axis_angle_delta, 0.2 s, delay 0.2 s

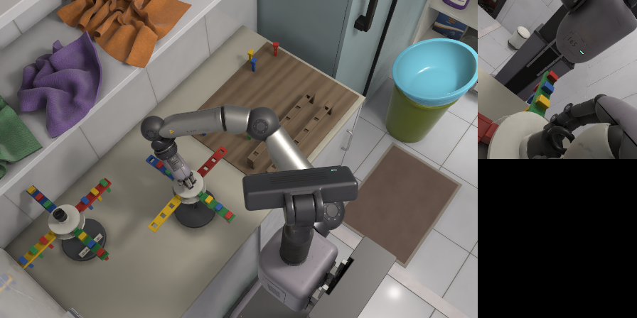R 447 -23 1008, 1 -1 -100, -97 25 -1, 23, tips 13 20 104, 21 56 106, 5 56 105, -9 36 47. Base. Camera -102 329 2282, 32 -35 -88, -78 -63 -4

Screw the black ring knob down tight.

position: 0.1 -0.2 0.0; rotation: 0.01 0.00 -1.00 68.5; gripper: 0.8; thumb: 0.5 2.0 -0.6; index: -0.2 -1.3 -0.4; middle: 0.0 -0.8 -0.3; ring: 0.0 0.0 0.0
base: 0.0 0.0 0.0
